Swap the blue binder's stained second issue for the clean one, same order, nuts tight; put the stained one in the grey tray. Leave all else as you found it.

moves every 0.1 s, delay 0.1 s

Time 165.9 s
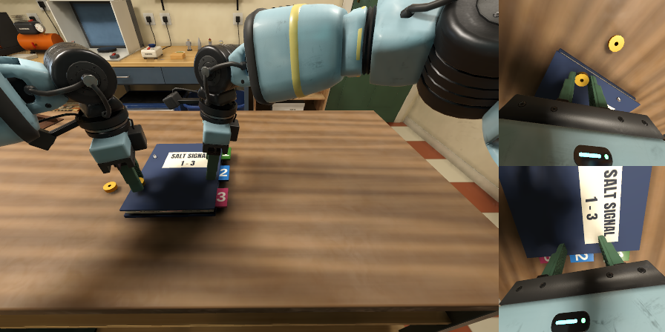C541 R476579343479598497485500599060e551509305 L438575329500600500480500598024e389524271 E489541

L500501500500556500500
L500501500500556500500
L500501500500556500500
L500501500500556500500
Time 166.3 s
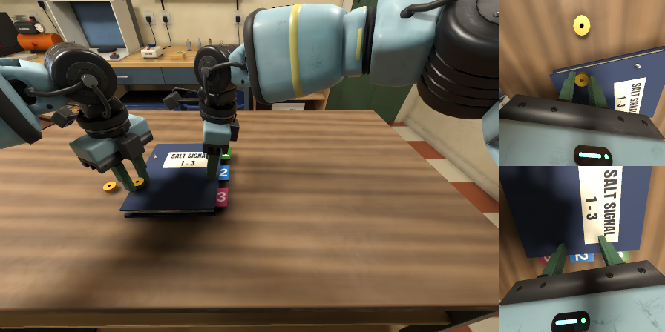C541 R476579343479598497485500599060e551509305 L438575329500600500550500587024e389525271 E489541

L500501500500556500500
L500501500499556500500e500501500
L500501500499556500500
L500501500500556500500
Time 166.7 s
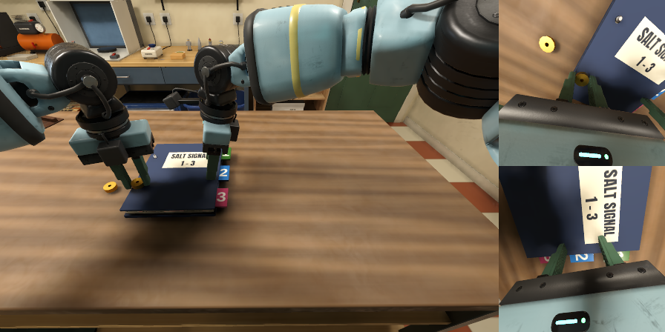C541 R476579343479598497485500599060e551509305 L438575329500600500598500521024e388527271 E489541

L500501500500556500500
L500501500499556500500
L500501500499557500500
L500501500500556500500
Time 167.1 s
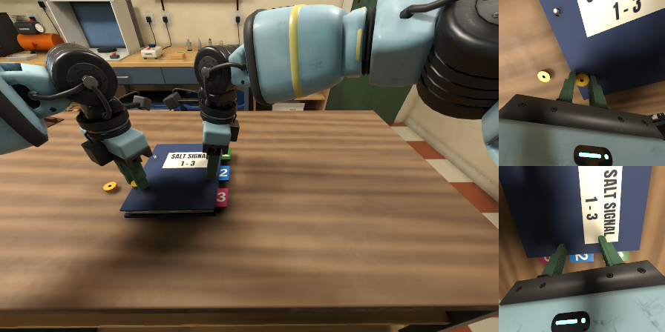C541 R476579343479598497485500599060e551509305 L438576329500600500574500433024e388530272 E489541

L500501500500556499500e499503500
L500501500499556500500
L500501500499556500500
L500501500500556500500
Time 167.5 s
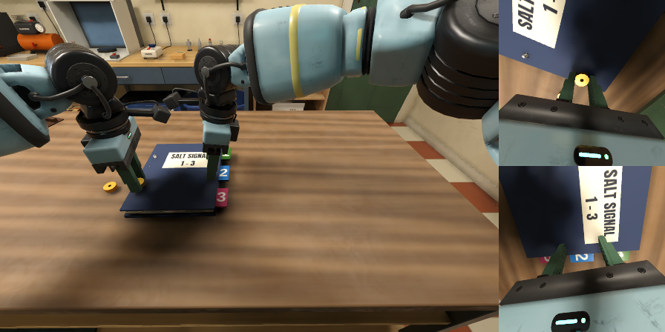C541 R476579343479598497485500599060e551509305 L438575329500600500510500400024e388531272 E489541

L500501500500556499500
L500501500499556500500e500501500
L499500500499556500500
L499500500500556500500
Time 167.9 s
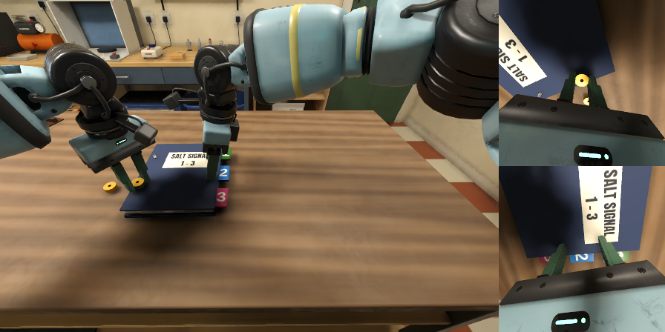C541 R476579343479598497485500599059e551509305 L438575329500600500433500426023e388532272 E489541

L499501500500556500500
L500501500500556500500
L500501500500556500500e501499501
L500501500500556500500
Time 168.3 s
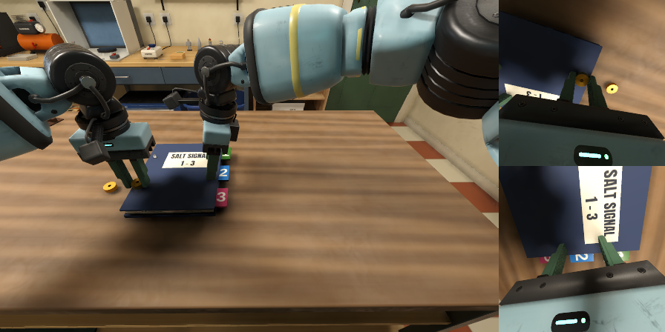C541 R476579343479598497485500599060e551509305 L438576329500600500400500501023e388534272 E489541

L500501500500552500500
L500500500500533500500
L500500500500512500500
hold
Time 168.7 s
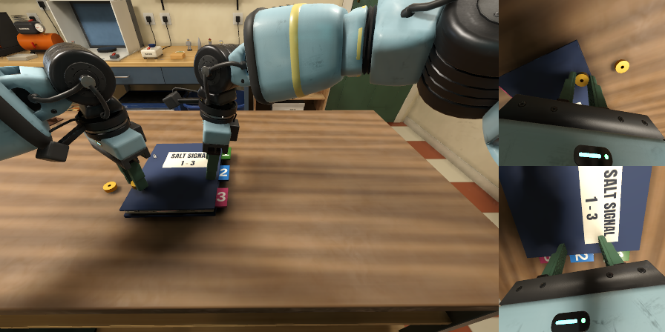C541 R476579343479598497485500599060e551509305 L438575329500600500418500557023e388534272 E489541

hold
L500500500500477500510
L500500500500453500500
L500500500500444500500
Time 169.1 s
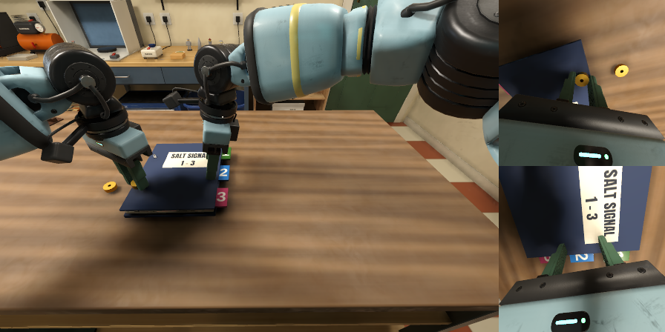C541 R476579343479598497485500599060e551509305 L438575329500600500407500537031e388534272 E489541

L500500500500444500500e500494499
L500501501500444500500
L500500501500444500500
L500501500500444500500
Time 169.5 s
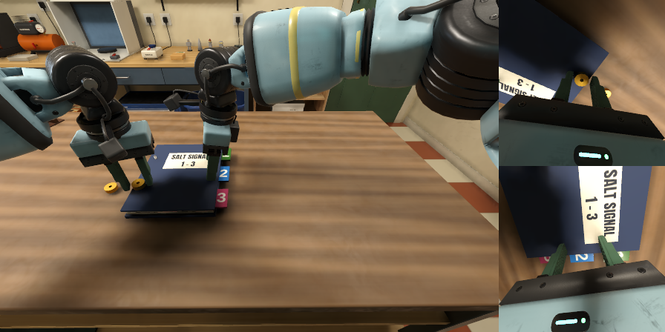C541 R475580343479598497485500599060e551509305 L438576329500600500410500456033e388533272 E489541

L500500500500444500500
L500500500500444500500e500494499
L500500501500444500500
L500500501500444500500
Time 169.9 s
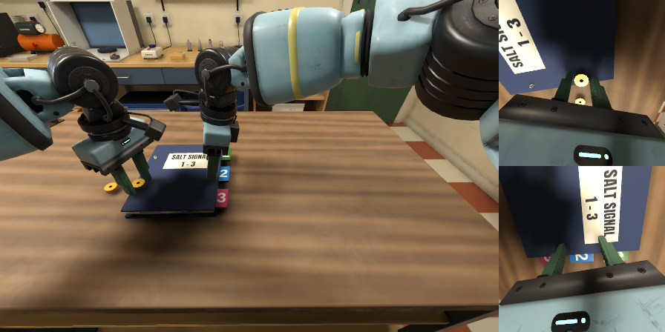C541 R476580343479598497485500599060e551509305 L438577329500600500473500404033e388533272 E489541

L500501500500444500500
L500500500500444500500
L500500500500444500500e500494500
L500500500500444500500
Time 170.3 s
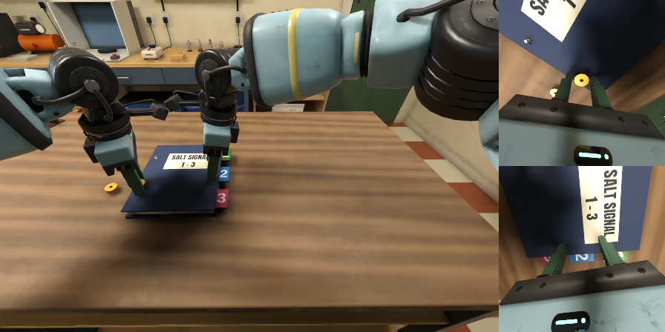C541 R476579343479598497485500599060e551509305 L438576329500600500562499421033e388530272 E489541

L499499500500444501500
L500499501500444500500
L500501501500444500500
L500501500500444500500
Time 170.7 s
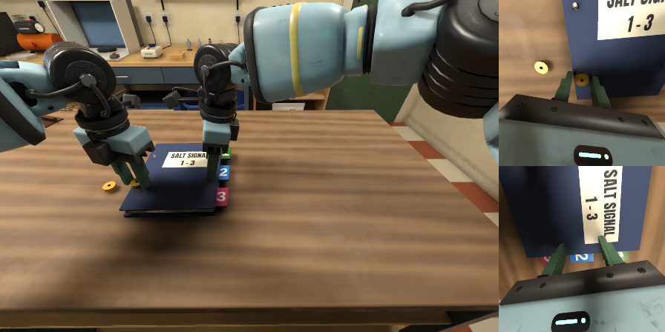C541 R476579343479598497485500599060e551508305 L438575329500600500600500493033e388528271 E489541

L500500500500444501500e502493500
L500500500500444501500
L500500501500444500500
L500501500500444500500
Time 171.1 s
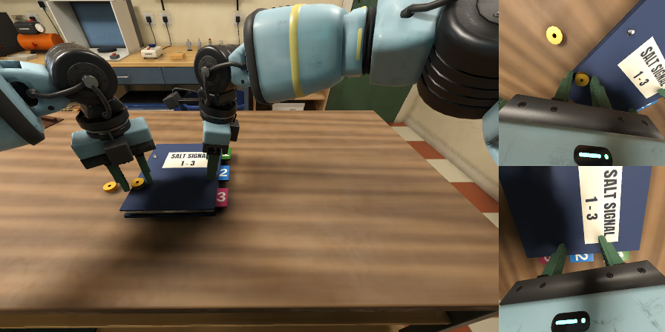C541 R476579343479598497485500599060e551509305 L438576329500600500579500562033e389527271 E489541

L500500500500444500500e501493499
L500500500500444500500
L500500500500444501500
L500500501500444501500
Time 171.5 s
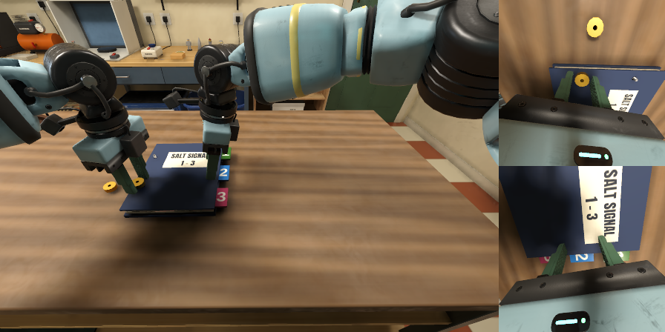C541 R476579343479598497485500599060e551509305 L438575329500600500497500600033e389524271 E489541

L500500501500447500500
L500500500500467500500
hold
L500500500500498500500
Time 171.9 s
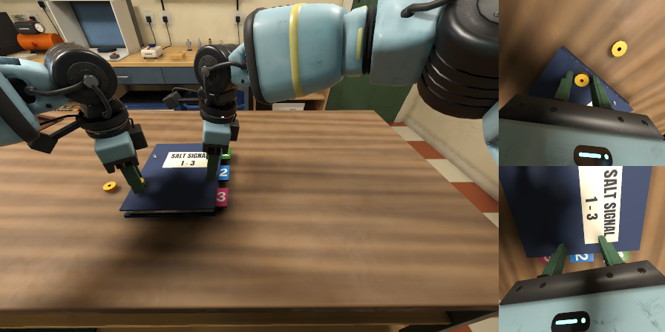C541 R476579343479598497485500599060e551509305 L438575329500600500449500586033e389523271 E489541

L500500501500500500479
hold
hold
hold
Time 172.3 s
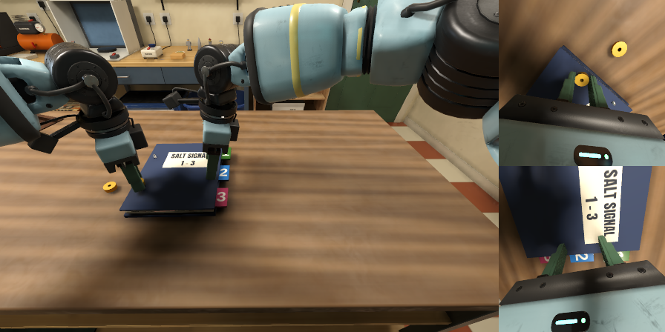C541 R476579343479598497485500599060e551509305 L438575329500600500448500586024e389523271 E489541

L500500500500504500500
L500501500500523500500e499500499
L500501500500544500500
L500501500500554500500
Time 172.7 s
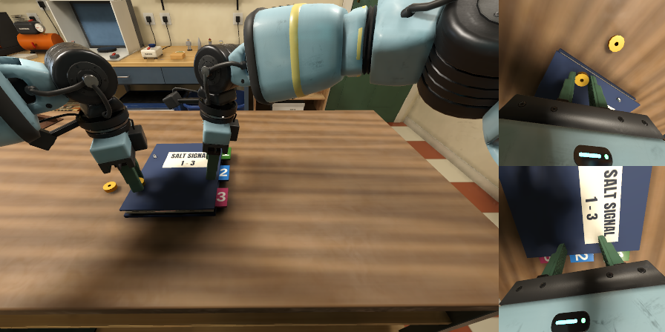C541 R476579343479598497485500599060e551509305 L438575329500600500470500595024e389523271 E489541

L500501500500556500500
L500501500500556499500
L500501500500556499500e499502500
L500501500500556500500
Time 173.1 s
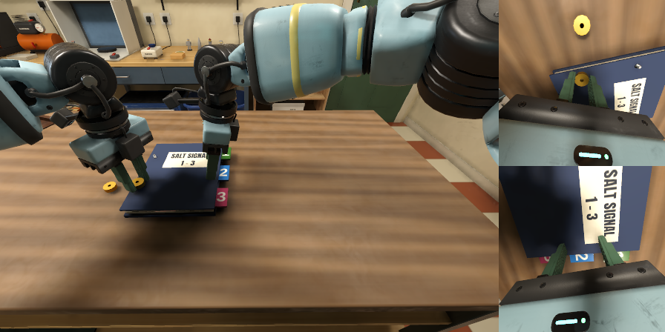C541 R476579343479598497485500599060e551509305 L438575329500600500550500587024e389526271 E489541

L500501500500557500500
L500501500500557500500
L500501500499556500500
L500501500499556500500
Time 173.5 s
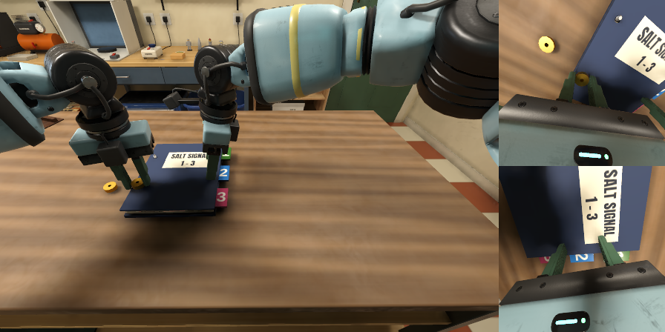C541 R476579343479598497485500599060e551509305 L438576329500600500598500520024e388527271 E489541

L500501500500556500500
L500501500500556500500e499501500
L500501500500556500500
L500501500500556500500
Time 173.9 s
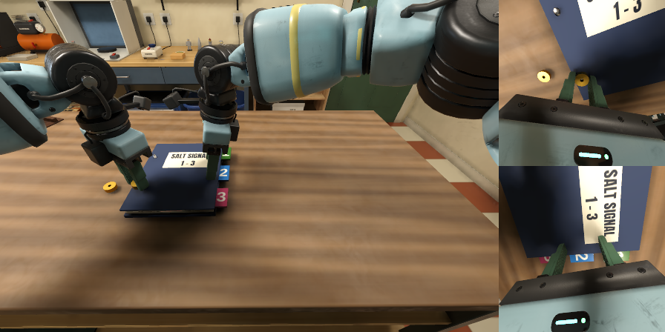C541 R476579343479598497485500599059e551509305 L438575329500600500574500433024e388529272 E489541

L500501500499556500500
L500501500499556500500
L500501500500556500500
L500501500500556499500e499502500
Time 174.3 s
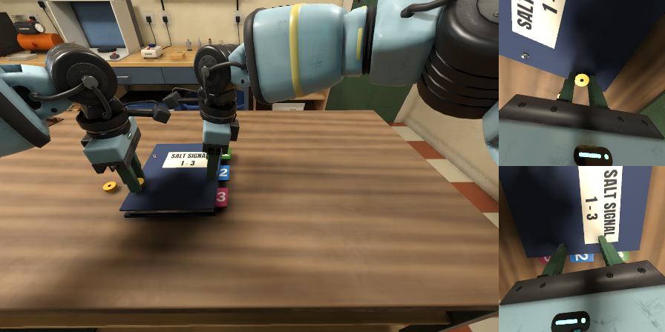C541 R476579343479598497485500599060e551509305 L438576329500600500510500401024e388531272 E489541

L500501500499556500500
L500501500499556500500
L500500500500556500500
L500500500500556500500e500501500
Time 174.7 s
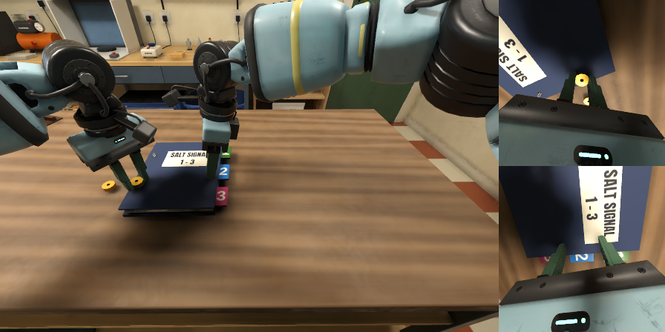C541 R476578342479598497485500599060e551508304 L438574329500600500425500433023e388532272 E489541

L500500500499556500500
L500500500499556500500
L500500500500556500500
L500500499500556500500
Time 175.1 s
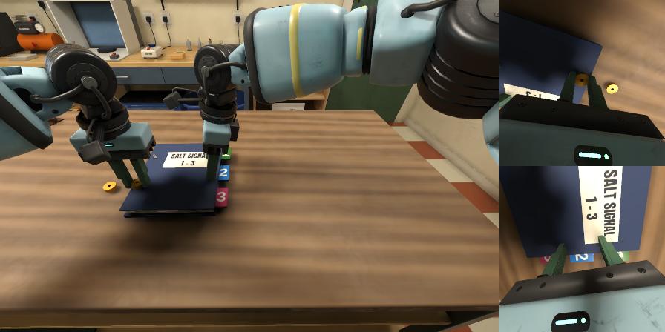C541 R476579343479598497485500599060e551509305 L438576329500600500400500500023e388533272 E489541

L500500499500553500500e500499500
L500500499500533500500
hold
hold
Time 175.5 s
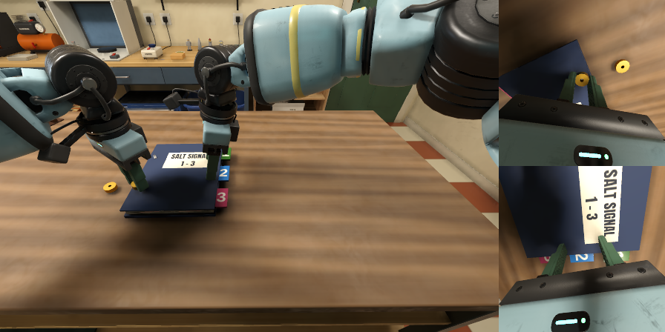C541 R476579343479598497485500599060e551509305 L438576329500600500418500557023e388534272 E489541

L500500500499500500500
hold
hold
L499500500500477500510
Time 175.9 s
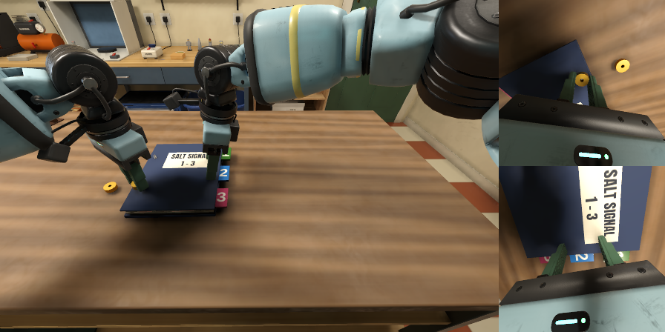C541 R476579343479598497485500599060e551509305 L438576329500600500418500558023e388534272 E489541

L500500500500454500500
L500500500500446500500
L500500500500446500500
L500500500500446500500e500494499
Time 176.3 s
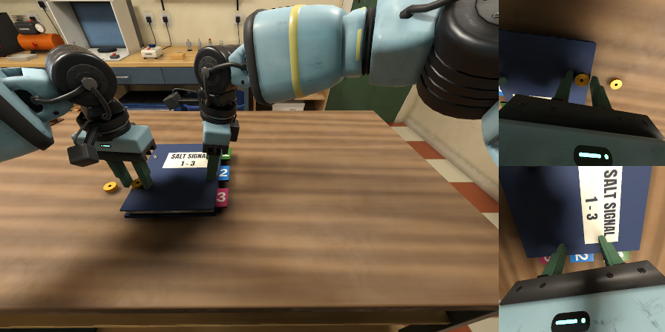C541 R476579343479598497485500599060e551509305 L438576329500600500400500498033e388534272 E489541

L500501500500445500500
L500500501500445500500
L500501500500446500500
L500500500500446500500
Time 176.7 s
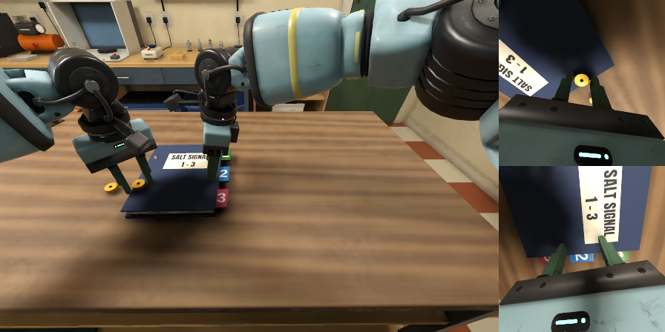C541 R476580343479598497485500599060e551509305 L438577329500600500433500426033e388533272 E489541

L500500500500445500500
L500500501500445500500e500494499
L500500501500446500500
L500500500501446500500
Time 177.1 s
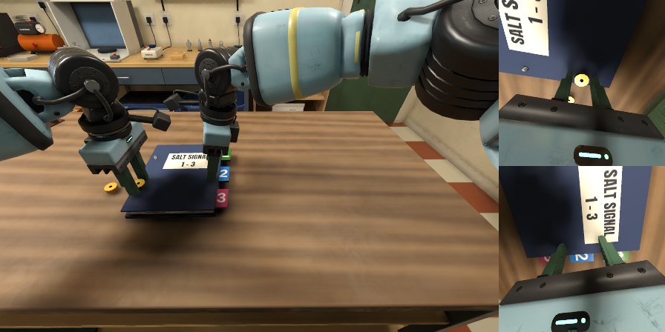C541 R476580343479598497485500599060e551509305 L438577329500600500508500400033e388532272 E489541

L500501500500446500500
L500500500500446500500
L500500501500446500500e500494500
L500500500500445500500
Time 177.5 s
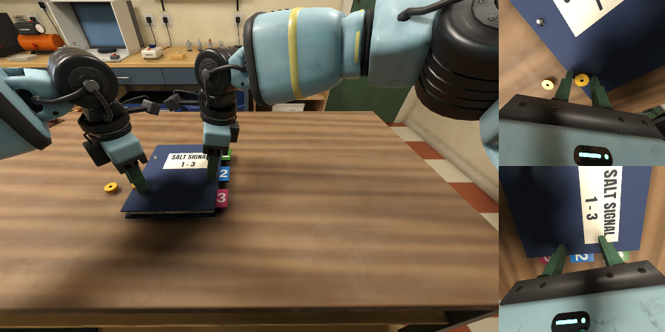C541 R476580343479598497485500599060e551509305 L438577329500600500578500437033e388531272 E489541

L500500500500445500500
L500499501500446500500
L500500501500446501500
L500500500500445501500e502493500
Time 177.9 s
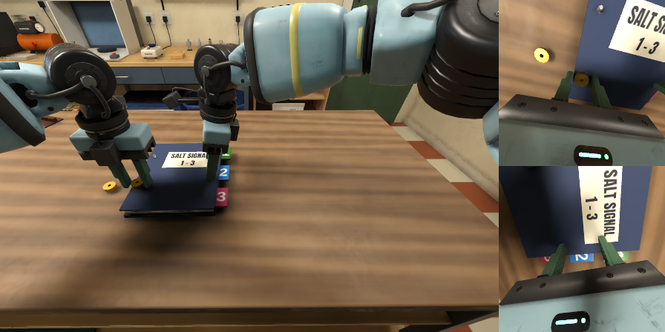C541 R476579343479598497485500599060e551509305 L438575329500600500599500513033e388528271 E489541

L500501500500445500500
L500500500500446500500
L500501500500446500500
L500500501500445500500
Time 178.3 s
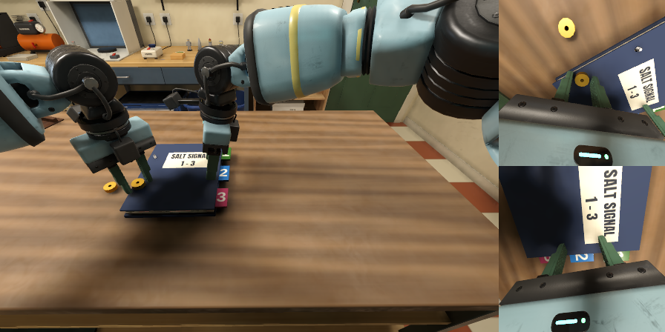C541 R476579343479598497485500599060e551509305 L438576329500600500550500587033e389526271 E489541

L500500500500445500500e501493499
L500500500500445501500
L500500500500449501500
L500500501500468500500
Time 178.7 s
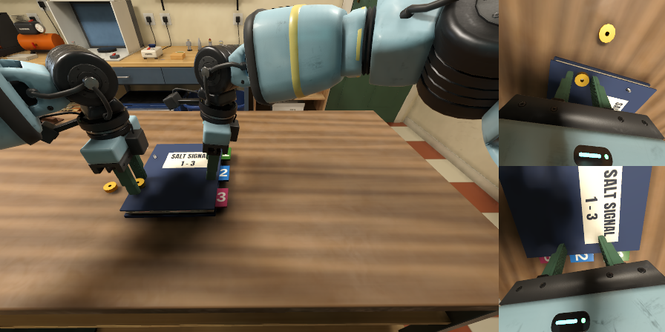C541 R476579343479598497485500599060e551509305 L438576329500600500481500598033e389524271 E489541

hold
hold
L500501500500500500479
hold
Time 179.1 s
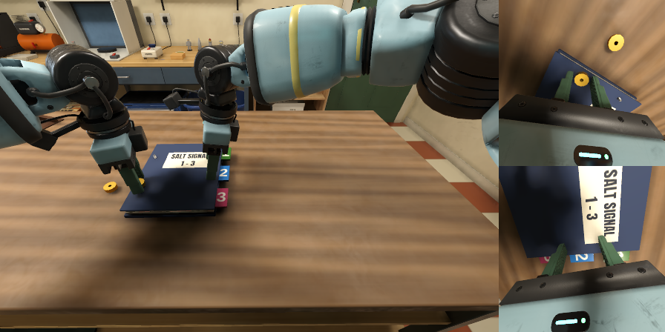C541 R476579343479598497485500599060e551509305 L438576329500600500463500593033e389524271 E489541

hold
hold
L500500500500504500500
L500500500500523500500
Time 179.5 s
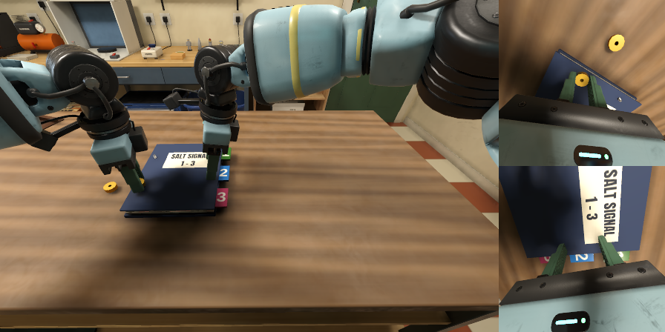C541 R476579343479598497485500599060e551509305 L438576329500600500463500593023e389524271 E489541

L500500500500543500500
L500500500500552500500e499503500
L500500500500554500500
L500500500500554500500
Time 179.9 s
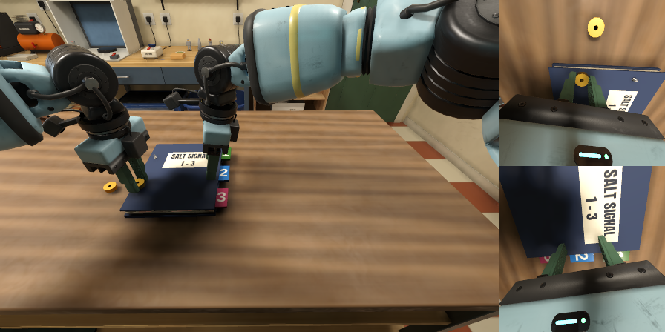C541 R476579343479598497485500599060e551509305 L438576329500600500525500597023e389525271 E489541

L500500500499555500500
L500500500499554500500
L500500500500554500500e500503501
L500500500500554500500
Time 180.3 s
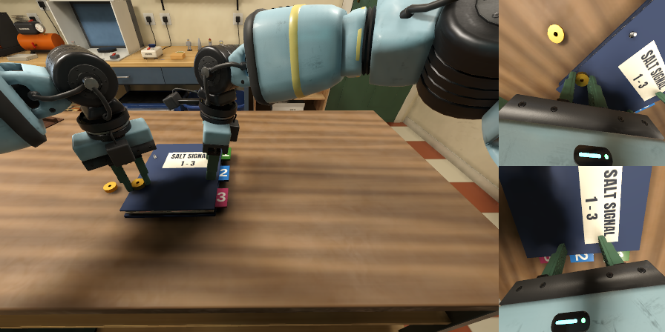C541 R476579343479598497485500599060e551509305 L438576329500600500587500549023e388528271 E489541

L500500500500555500500
L500500500500555500500
L500500500499555500500e500500501
L500500500499555500500
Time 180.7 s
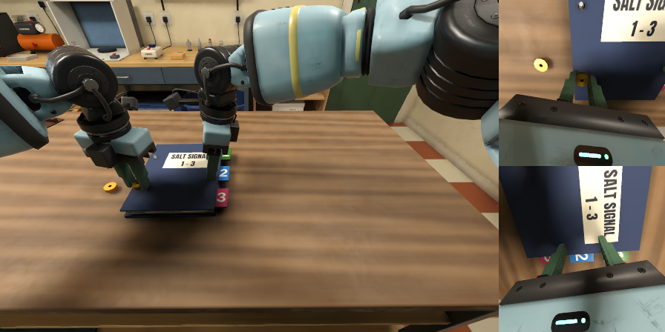C541 R476579343479598497485500599060e551509305 L438576329500600500595500470023e388530272 E489541

L500500500500554500500
L500500500500555499500
L500500500499555500500
L500500500499554500500
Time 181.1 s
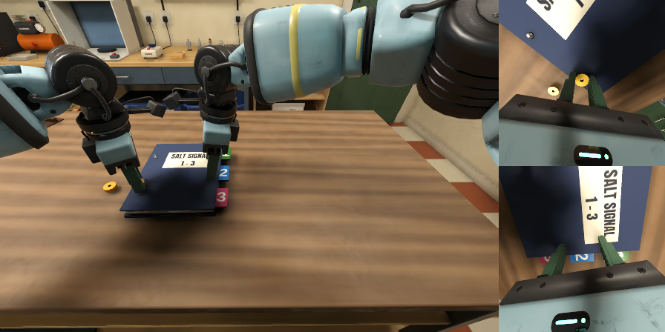C541 R476579343479598497485500599060e551509305 L438576329500600500534500406024e388531272 E489541

L500500500499555500500
L500500500500556500500e500500500
L500501500500556500500
L500501500500555500500
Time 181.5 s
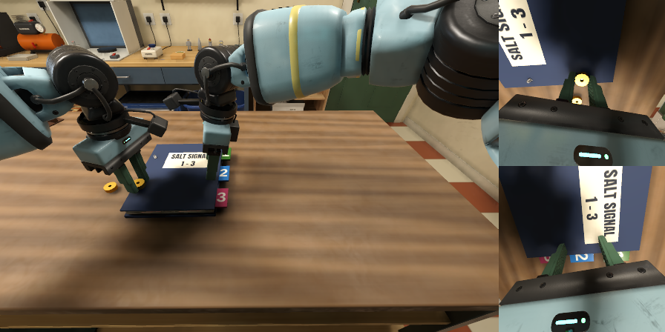C541 R476580343479598497485500599060e551509305 L438577329500600500455500411023e388532272 E489541

L500501500499555500500
L500501500499555500500
L500501500499555500500
L500501500500556500500
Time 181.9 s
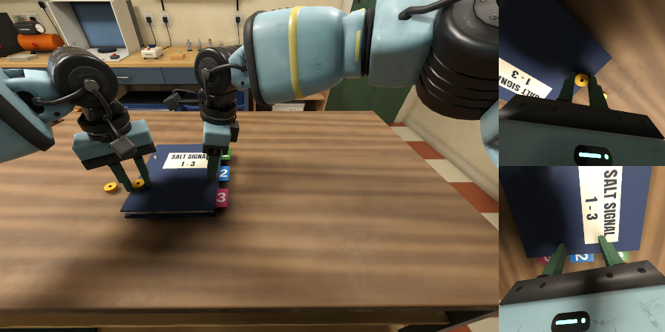C541 R475580343479598497485500599060e551509305 L438577329500600500408500461025e388534272 E489541

L500501500500555500500e499499499
L500500500500555500500
L500500500500551500500
L500500501500533500500
